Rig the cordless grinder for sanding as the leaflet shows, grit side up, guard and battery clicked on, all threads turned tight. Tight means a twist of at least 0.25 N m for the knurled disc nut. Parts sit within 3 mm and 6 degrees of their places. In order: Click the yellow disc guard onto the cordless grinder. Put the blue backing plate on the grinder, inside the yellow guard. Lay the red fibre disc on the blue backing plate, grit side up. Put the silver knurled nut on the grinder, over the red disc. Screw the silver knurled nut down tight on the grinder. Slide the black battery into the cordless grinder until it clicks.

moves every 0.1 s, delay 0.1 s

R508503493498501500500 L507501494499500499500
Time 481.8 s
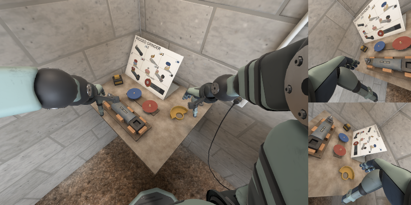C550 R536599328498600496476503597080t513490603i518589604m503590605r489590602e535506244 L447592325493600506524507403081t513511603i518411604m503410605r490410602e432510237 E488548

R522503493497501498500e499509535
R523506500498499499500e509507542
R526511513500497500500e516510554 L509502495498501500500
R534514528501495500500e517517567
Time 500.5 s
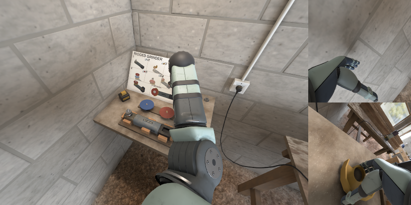C545 R552653374495600508558509419080t513489603i518588604m503589605r490584602e523550345 L383594263494600499585505448081t513511603i518411604m503410605r490410602e425516191 E442545

Rm501491501
Rt499518503i499486504r500499500
Rm501490501r500498500
Rt499516503i499485504r500496501
hold
R501498499
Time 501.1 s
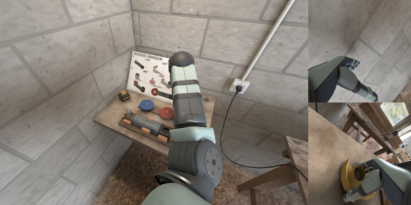C545 R552653374496600507558509419080t513491603i518588605m503589605r489583602e523550345 L383594263494600499585505448081t513511603i518411604m503410605r490410602e425516191 E442545

R500494499
R500486499i499488503m501492501r500499500
R500475499
R500467498t501520503i499490502m500492500r500499500
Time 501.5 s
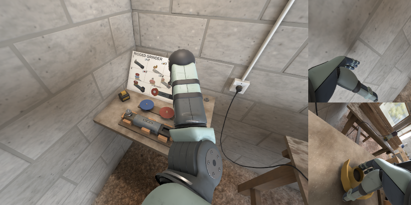C545 R552649374495600508558509419070t512499606i518580607m504584606r489581603e523548344 L383594263494600499585505448081t513511603i518411604m503410605r490410602e425516191 E442545

R501462498t501513501i500494500m499495499
R500459498500499500500t501509500
R498458498500497500500t500486497i500511497m500500499r500499499
R492459498500491500500t500485498i500509498m500498500r500497499
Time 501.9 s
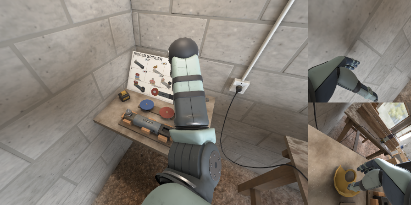C545 R552634374495600508559509420047t513515607i517572608m503578605r489581603e522538339 L383594263494600499585505448081t513511603i518411604m503410605r490410602e425516191 E442545

R489471497500488500500t499488498i500504498m500495500r500496499
R493486497500492499500t500498499r500495500
Rt500501499i500497500m500495500r500494500
Rt500502500i500495500m500495500r500494500
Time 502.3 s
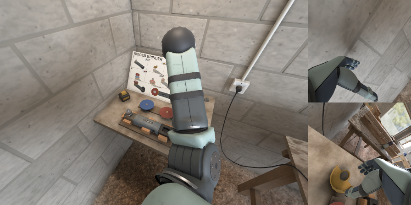C545 R549624374495600507568509427061t513502605i517578605m503573605r489575602e516530333 L383594263494600499585505448081t513511603i518411604m503410605r490410602e426516191 E442545

R501500499t500503500m500495500r500495500
Rt500497500i500502500m500508500r500507500
Rt500493500i500508500m500513500r500512500
Rt500490500i500511500m500515500r500513500
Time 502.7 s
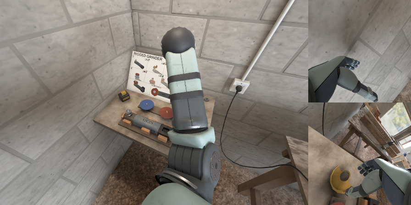C545 R549624374495600507568509427061t513502605i517576606m503574606r489575602e516530333 L383594263494600499585505448081t513511603i518411604m503410605r490410602e425516191 E442545

Rt500490499i500510499m500512500r500509500
Rt500490497i500509497m500511498r500511498
R501499499t500489495i500510495m500511496r500512496
Rt500489494i500510494m500510494r500512495
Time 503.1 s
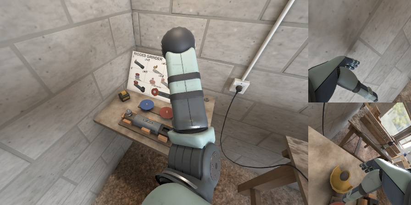C545 R549624374495600507568509427080t513489603i517589604m503590605r489590601e516530333 L383594263494600499585505448081t513511603i518411604m503410605r490410602e425516191 E442545

Ri500509495m500507496
Rt500496498i501506496
Ri501504497
Ri500503497
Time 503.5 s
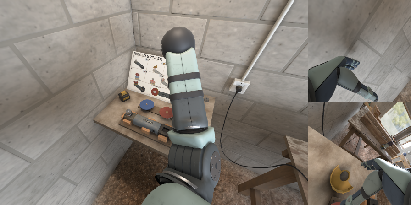C545 R549624374495600507568509427080t513480598i517595602m503599600r489599597e516530333 L383594263494600499585505448081t513511603i518411604m503410605r490410602e425516191 E442545

Ri500503497
Ri500503497
Ri500503497
Ri500503497
Ri500503497
Ri500503497
Ri501503497
Ri501503497
Ri500503497
Ri500503497
R500497498i500503497
R501490498500502498500i500503497
R503485497498507495500i500503497
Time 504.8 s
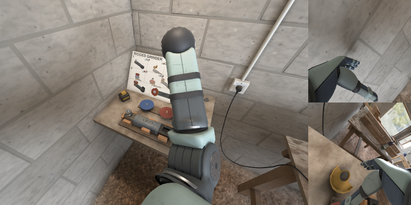C545 R549624374495600507568509427080t513480598i517595602m503599600r489599597e516530333 L383594263494600499585505448081t513511603i518411604m503410605r490410602e425516191 E442545

R506488496494518487500i500503497
R508500496492524483500i501503497
R506518497494519486500i501503497
R504532498496511492500i500503497
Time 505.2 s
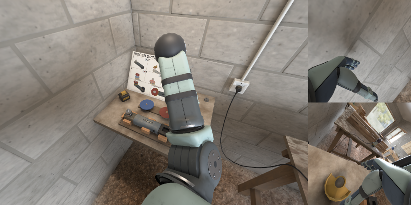C545 R551620373511599500551494414080t513480598i517595602m503599600r489599597e511536337 L383594263494600499585505448081t513511603i518411604m503410605r490410602e425516191 E442545

R503537497i500503497
R502535497i500503497
R500528497i500503497
R499519498i500503497
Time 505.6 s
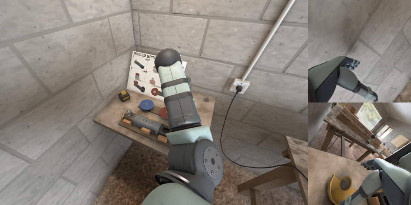C545 R553634372518598494542487410080t513480598i517595602m503599600r489599597e512548343 L383594262494600499585505448081t513511603i518411604m503410605r490410602e425516190 E442545

R499509499i500503497
Ri500503497
R501499499i501503497
Ri501503497
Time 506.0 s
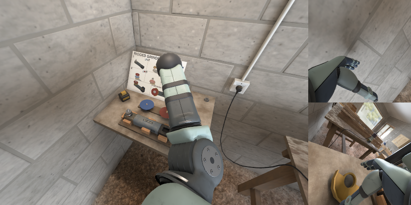C545 R553640372518598495542487410080t513480598i517595602m503599600r489599597e513551344 L383594262494600499585505448081t513511603i518411604m503410605r490410602e426516191 E442545

Ri500503497
Ri500503497
Ri500503497
Ri500503497
R500502498i500503497
R500508498501500500500i500503497
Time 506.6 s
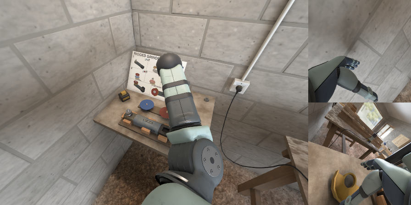C545 R553640372518598495542487410080t513480598i517595602m503599600r489599597e513551344 L383594263494600499585505448081t513511603i518411604m503410605r490410602e425516191 E442545

R500516499i500503497
R500523499501501500500i501503497
R500525499i501503497
R500519499i500503497
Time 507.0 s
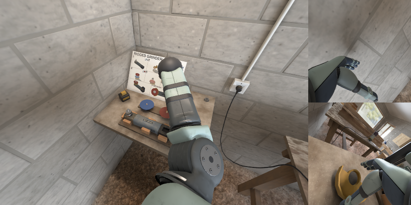C545 R553648372518598496541488410080t513480598i517595602m503599600r489599597e514555346 L383594263494600499585505448081t513511603i518411604m503410605r490410602e425516191 E442545

R500512499i500503497
R500505498i500503497
Ri500503497
Ri500503497
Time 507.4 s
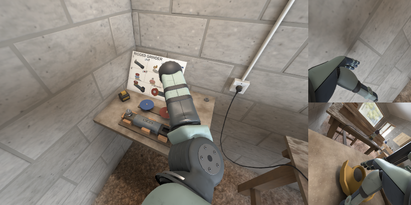C545 R553652372518598496541488410080t513480598i517595602m503599600r489599597e515560347 L383594262494600499585505448081t513511603i518411604m503410605r490410602e425516191 E442545

Ri500503497
Ri501503497
Ri501503497
Ri500503497
Ri500503497
Rt500504502i500493503m500498502r500497502
Rt500506503i500489504m500495503r500494503
Ri500491503m500495503r500494503
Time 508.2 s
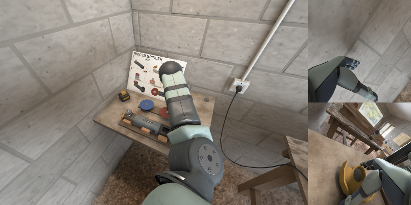C545 R553652372518598496541488410080t513482599i517591603m503598601r489598598e515560347 L383594263494600499585505448081t513511603i518411604m503410605r490410602e425516191 E442545

Rt500504502i500496501m500494503r500495503
Rt500501500m500495502r500496503
Rm500495502r500495502
Rm500495501r500494501
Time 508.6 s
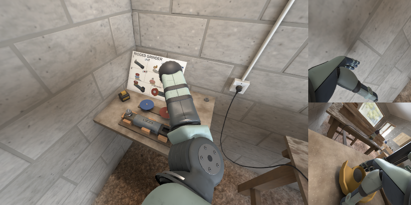C545 R553652372518598496541488410080t513485601i517586605m503591604r489592602e515560347 L383594263494600499585505448081t513511603i518411604m503410605r490410602e425516191 E442545

Rt500499500m500496501r500494500
Rm500495500r500495500
Rm500495500r500495500
Rm500495500r500495500
Rt500507502i500496501m500499500
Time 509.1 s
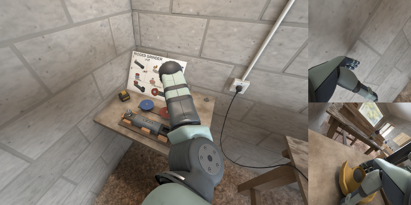C545 R553652372518598496541488410080t513484601i517585605m503585605r489583602e515560347 L383594263494600499585505448081t513511603i518411604m503410605r490410602e425516191 E442545

Rt500516504i500492502m500498501
Rt500522504i500488502m500495500
Ri500487502m500492500
Ri499485502m501490500r500496500
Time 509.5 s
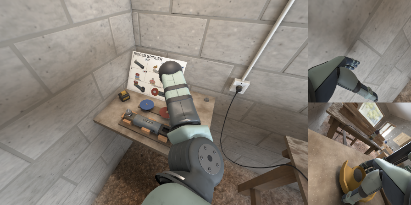C545 R553652372518598496541488410080t513491603i518585605m503586605r489581602e515560347 L383594263494600499585505448081t513511603i518411604m503410605r490410602e425516191 E442545

Rt498514502
Rt498513502
Rr501495500
R500498499
R500495499
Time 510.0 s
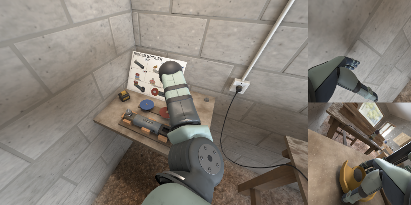C545 R553652372518598496541488410080t514491603i518585605m503586605r489580602e515560347 L383594263494600499585505448081t513511603i518411604m503410605r490410602e425516191 E442545

R500489499t497514502r501497501
R500479499
R500470498r501495501
R501464498r501496500
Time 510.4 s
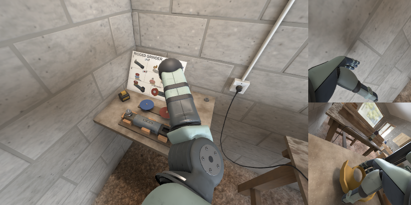C545 R552647372518598496541489410080t513491603i518585605m503586605r489580602e515557346 L383594262494600499585505448081t513511603i518411604m503410605r490410602e425516190 E442545

R500461498500499500500
R499459498500498500500
R494459498499493500500
R486461497498483501500
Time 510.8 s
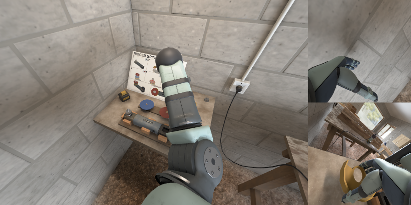C545 R552631372518598496543489411080t513491603i518585605m503586605r489580602e512546342 L383594262494600499585505448081t513511603i518411604m503410605r490410602e425516191 E442545

R476467496496473501500e459476473
R469479495495465501500
R466491494495461501500
R466498494495459501500t497513502i498485502m501489501
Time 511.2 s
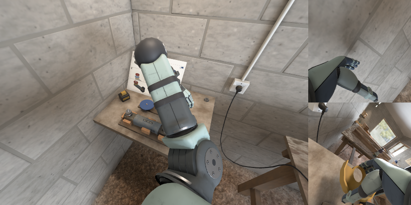C545 R542620371518598498576485437080t513491603i518585605m503586605r489580602e498536332 L383594262494600499585505448081t513511603i518411604m503410605r490410602e426516191 E442545

R467499495495459502500
R466499495495459502500
R465499494495460502500
R465499494495460502500
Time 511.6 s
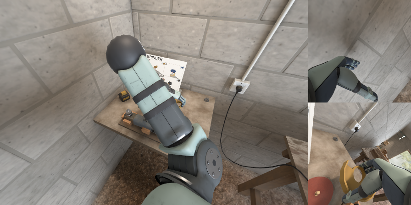C545 R527620369516599501598484492080t513490603i518585605m503586605r489580602e484531318 L383594263494600499585505448081t513511603i518411604m503410605r490410602e426516191 E442545

R465499495495459502500
R466498495495459502500e486493466
R467498495495459502500e490493469
R466499495495459502500e496491474
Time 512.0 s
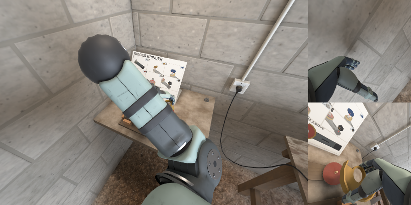C545 R513620368513599501586488549080t513490603i518585605m503586605r489580602e477527303 L383594263494600499585505448081t513511603i518411604m503410605r490410602e426516191 E442545

R466499496495459502500
R466499496495459502500
R466499496495459502500
R466498496495459502500t497512502i498484502
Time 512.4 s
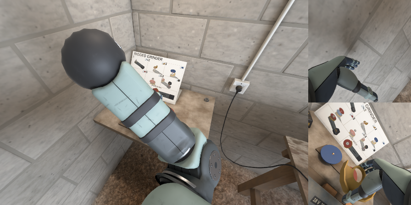C545 R498620366510599501543495590080t513490603i518585605m503586605r489580602e478523294 L383594263494600499585505448081t513511603i518411604m503410605r490410602e426516191 E442545

R466498496495459502500
R466499496495459502500
R466499496495459502500
R466499496495459502500
